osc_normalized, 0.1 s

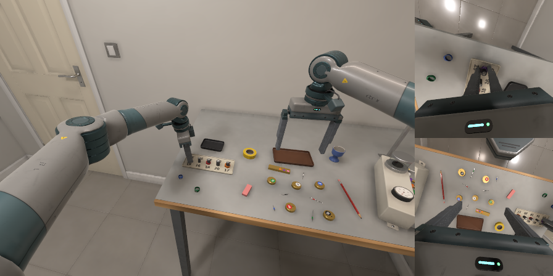R 689 -219 1063, 0 0 -100, 0 100 0, 128. L 799 184 870, 5 -13 -99, 94 33 0, 22. Camera 145 12 1468, 80 11 -59, 14 -99 0

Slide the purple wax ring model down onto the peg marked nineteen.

[0.000, 0.000, 0.000, 0.000, 0.000, 0.000, -1.00, 0.000, 0.000, 0.000, 0.000, 0.000, 0.000, 0.70]
